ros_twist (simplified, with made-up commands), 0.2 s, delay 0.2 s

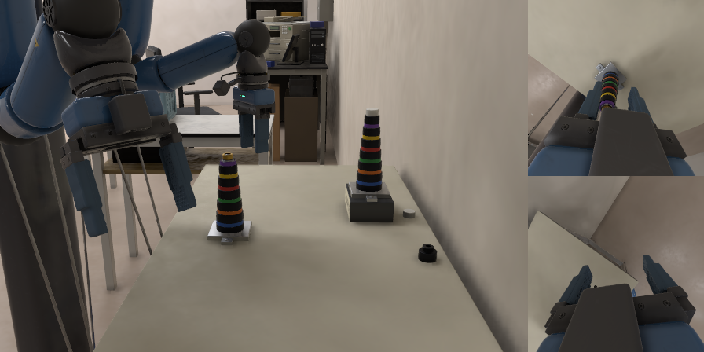R 395 -399 278, 37 -21 -91, -50 -87 0, 94. L 299 213 196, 0 -1 -100, 79 -62 0, 49. Base. Camera 689 -861 480, -31 90 -30, 95 32 -1

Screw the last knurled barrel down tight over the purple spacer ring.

right_twist: {linear: {x: 0.000, y: 0.000, z: 0.000}, angular: {x: 0.00, y: 0.00, z: 0.00}}
right_gripper: {position: 0.094}
left_twist: {linear: {x: 0.202, y: 0.109, z: 0.008}, angular: {x: 0.01, y: -0.02, z: -0.36}}
left_gripper: {position: 0.049}
cmd_vel: {linear: {x: 0.000, y: 0.000}, angular: {z: 0.00}}
